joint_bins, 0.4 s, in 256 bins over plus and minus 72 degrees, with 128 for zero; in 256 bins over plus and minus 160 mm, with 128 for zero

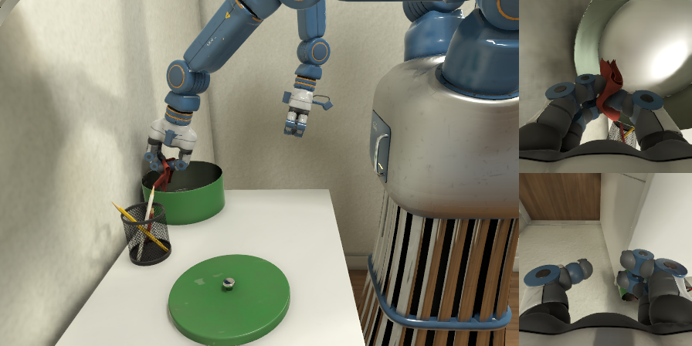R joints -13 51 -24 134 -28 -21 -66, 379 -150 135, 26 17 -95, -2 98 17, 30, tips 0 -27 108, 15 26 110, -16 26 110. L joints -10 81 -7 54 -32 29 32, 685 55 117, 37 0 -93, -93 0 -37, 0, tips 0 8 108, 16 -8 112, -16 -8 112. Torso joints 329. Camera 386 840 424, 9 -92 -39, -100 -8 -4

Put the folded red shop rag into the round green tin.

128 128 128 128 128 128 128 66 128 128 128 128 128 128 128 128 128 132 142 128 115 128 126 127 0 128 128 128 128 128 128 128 128 128 128
